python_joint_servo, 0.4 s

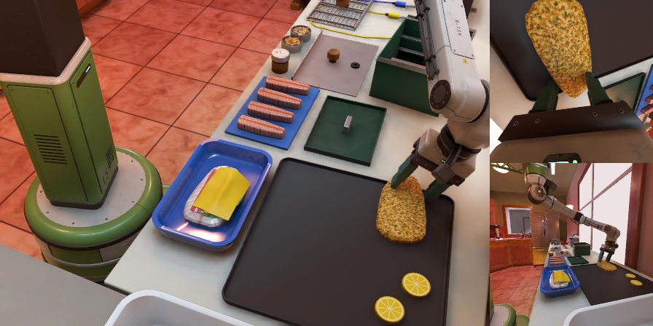R joints -7 71 109 85 89 78 24, 729 -266 878, -33 8 -94, -91 22 34, 53. Torso joints 563. Base. Camera 497 -942 1559, -9 72 -69, 99 12 0
arm.servo_j([-0.117, 1.237, 1.904, 1.481, 1.558, 1.354, 0.426])
arm.gripper.move(0.053)
torso.move(0.563)
base.move(0.000, 0.000, 0.000)

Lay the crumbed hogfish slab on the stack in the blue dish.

arm.servo_j([-0.142, 1.249, 1.925, 1.547, 1.614, 1.321, 0.369])
arm.gripper.move(0.070)
